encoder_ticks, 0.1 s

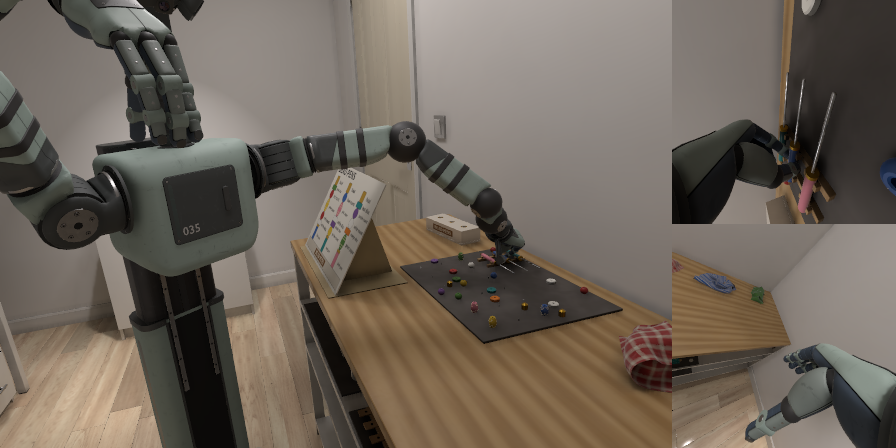R joints 159 27 53 78 75 -32 -44, 516 -220 467, 0 0 -100, 100 0 0, 81, tips 13 -10 103, 18 89 104, 3 90 105, -11 90 102. L joints 105 48 10 61 54 7 -23, 382 692 24, -53 32 -79, -51 -86 -1, 0, tips 12 -31 104, 13 -50 105, 5 -37 57, -8 -34 51. Torso joints 730. Base. Camera 886 -377 482, -70 65 -28, 70 71 -9
3852,2351,2651,2933,2901,1688,1550,81,13,-10,103,18,89,104,3,90,105,-11,90,102,3240,2592,2159,2742,2666,2133,1791,0,12,-31,104,13,-50,105,5,-37,57,-8,-34,51,730,0,0,2048

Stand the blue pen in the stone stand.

3852,2352,2651,2934,2901,1688,1550,81,13,-10,103,18,89,104,3,90,105,-11,90,102,3291,2599,2143,2772,2684,2140,1780,0,13,-42,100,15,-38,102,5,-37,55,-8,-34,50,730,0,0,2048
